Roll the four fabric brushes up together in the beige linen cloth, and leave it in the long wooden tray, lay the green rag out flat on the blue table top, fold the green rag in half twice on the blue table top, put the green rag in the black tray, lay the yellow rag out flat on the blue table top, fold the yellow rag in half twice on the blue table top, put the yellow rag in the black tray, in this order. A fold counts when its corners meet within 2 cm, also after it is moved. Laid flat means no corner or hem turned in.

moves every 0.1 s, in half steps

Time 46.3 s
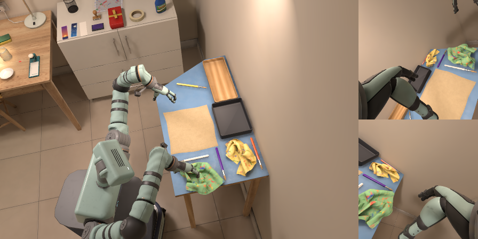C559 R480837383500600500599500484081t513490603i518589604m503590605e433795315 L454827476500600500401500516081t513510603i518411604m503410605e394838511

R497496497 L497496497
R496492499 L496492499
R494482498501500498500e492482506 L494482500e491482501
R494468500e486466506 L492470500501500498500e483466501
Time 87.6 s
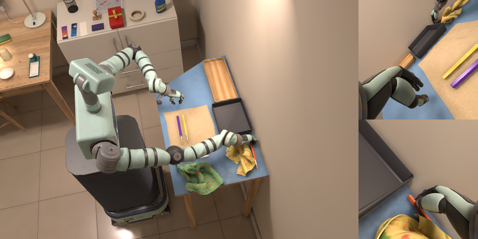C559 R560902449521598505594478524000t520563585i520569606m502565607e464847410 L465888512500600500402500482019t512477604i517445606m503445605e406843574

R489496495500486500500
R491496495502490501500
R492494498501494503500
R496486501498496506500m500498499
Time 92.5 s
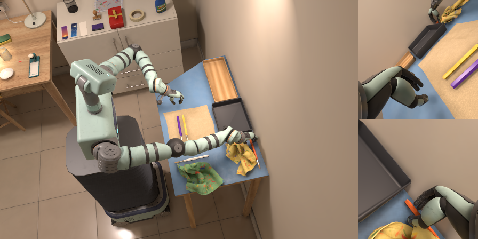C559 R561898450515599504595485528025t512520605i518558605m503558605e466839416 L465887512500600500402500482019t512477604i517445606m503445605e406843575

Re498500499
Re498500499
Re497500501
Re497500501
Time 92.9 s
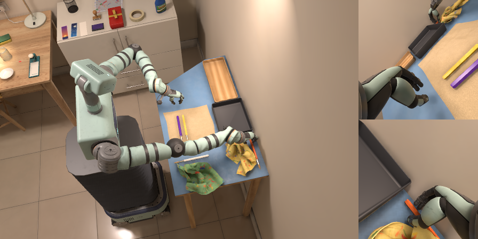C559 R561898450515599504595485528025t512520605i518558605m503558605e466839416 L465887512500600500402500482019t512477604i517445606m503445605e406843575

Re498500499
Re498500499
Re497500501
Re497500501
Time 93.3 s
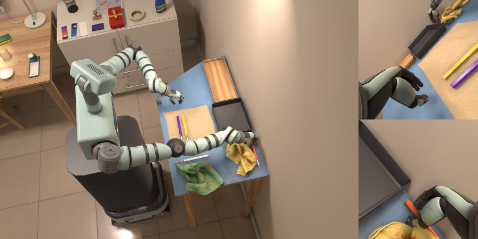C559 R561898451515599504595485528025t513520605i518558605m503558605e466840416 L465887512500600500402500482019t512477604i517445606m503445605e406843575

Re498500499
Re498498499
Re497498501
Re497500501
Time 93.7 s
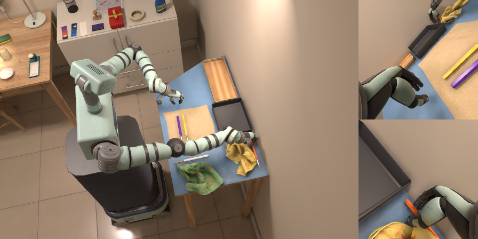C559 R561898451515599504595485528025t512520605i518558605m503558605e466839416 L465887512500600500402500482019t512477604i517445606m503445605e406843575

R495494496
R494484498501502498500e503510478
R492474500501504498500e505520451
R490466499501504498500
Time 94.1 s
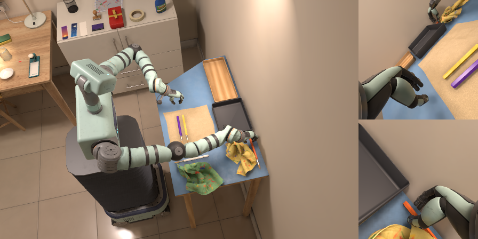C559 R561896451515599504595484527025t512520605i518558605m503558605e467841411 L465887513500600500402500482019t512477604i517445606m503445605e406843575

R490460497503504499500
R492464498503504499500
R494474500501504498500
R496484501501502498500
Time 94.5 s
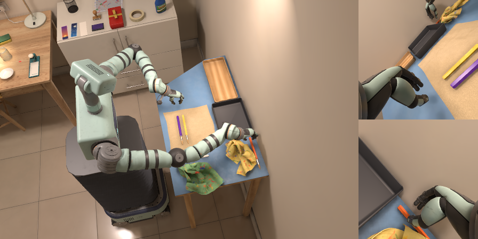C559 R560889451517599504596483523025t512520605i518558605m503558605e468842404 L465887512500600500402500482019t512477604i517445606m503445605e406843575

hold
hold
hold
hold
R494504498e498510508 L498504499e501514498
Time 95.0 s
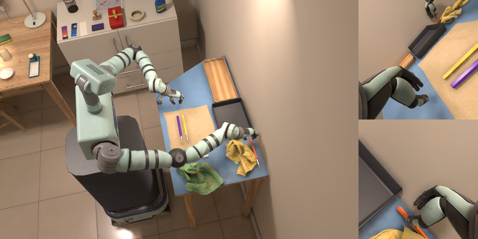C559 R560889451517598504596482523025t512520605i518558605m503558605e468842404 L465888512500600500402500482019t512477604i517445606m503445605e406843575

R494520498e497540510 L498518499e499540496
R496536499499500502500e499566510 L499532497e501562496
R498540499e500578506 L499538497e505570497
R501528498e499572504 L500530500e503562497
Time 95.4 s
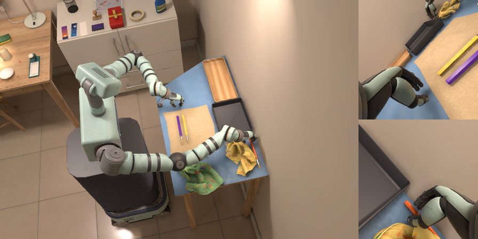C559 R560898451516599504596484523025t512520605i518558605m503558605e467855405 L465896512500600500402499482019t512477604i517445606m503445605e406855574

R498506499501500498500e495546509 L498510499e501540496
R494492498e495518511 Le499518496
R492490498501500498500e497498510
R494496498
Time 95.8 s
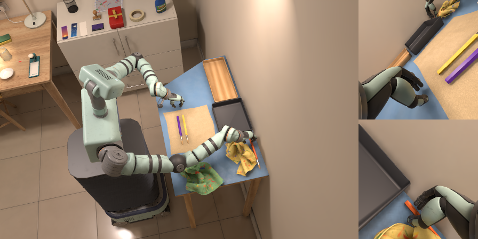C559 R560897451517598504596483523025t512520605i518558605m503558605e466862406 L464896512500600500402500482019t512477604i517445606m503445605e406860574

hold
hold
R501500498
R503500499
